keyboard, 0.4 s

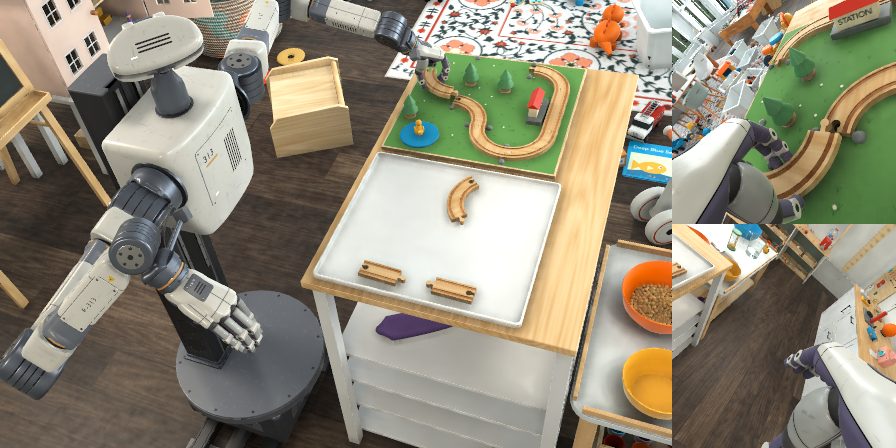R -315 996 723, 0 100 0, 93 0 -38, 96, tips 15 -12 123, 21 106 124, 4 106 125, -13 107 122, -28 104 102. L 115 1222 1670, 1 100 1, -93 1 -37, 36, tips 15 -21 124, 23 -72 125, 6 -72 125, -10 -42 56, -22 -41 51. Base. Camera 2069, -9 72 68, 99 13 0

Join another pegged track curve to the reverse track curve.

L> d4 f3 s6 j1 x15
